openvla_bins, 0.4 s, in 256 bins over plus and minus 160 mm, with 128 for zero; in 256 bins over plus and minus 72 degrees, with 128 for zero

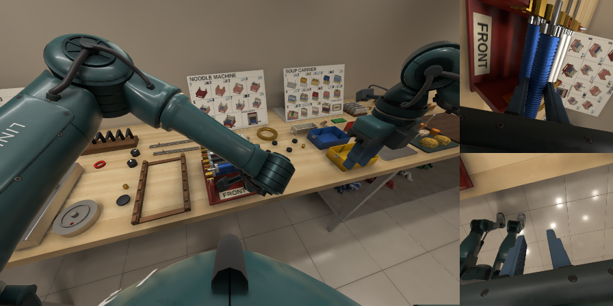R 309 22 375, -1 75 66, 96 -17 20, 32. L 34 35 480, -20 -1 98, -17 -99 -5, 24. Base. Head 0 42. Camera 492, 0 -74 -67

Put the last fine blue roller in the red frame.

128 128 128 128 128 128 73 129 131 130 128 128 128 1 128 128 128 128 128
